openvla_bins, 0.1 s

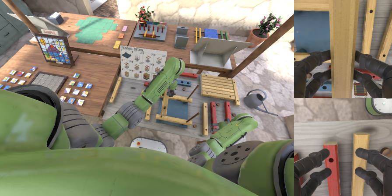R 514 237 784, 0 44 90, -98 -18 9, 41, tips 19 -29 146, 18 28 146, -18 28 146, -18 -28 146. L 134 -37 737, 1 45 89, -98 -18 10, 27, tips 18 21 146, 18 -22 146, -18 -22 146, -18 21 146. Base. Camera 905, 0 -44 -90

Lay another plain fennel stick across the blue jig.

128 128 128 128 128 128 83 128 128 128 128 128 128 128 128 128 128 128 128 128 136 144 128 128 128 25 128 128 128 128 128 128 128 128 128 128 128 128 128 128 128
